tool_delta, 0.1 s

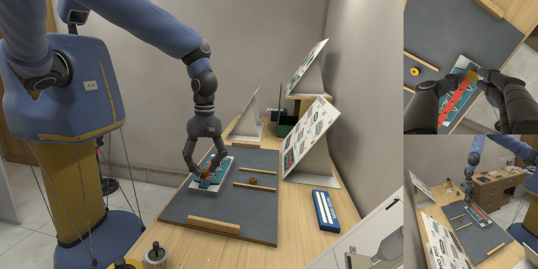R 4 327 665, -1 100 1, -98 -1 -17, 26, tips 0 -25 177, 15 24 178, -15 24 178. Base. Camera 428, 0 31 95, 100 2 0

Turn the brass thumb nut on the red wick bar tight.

R499501499500501451501t500500500i500499500m500500501 B500500500
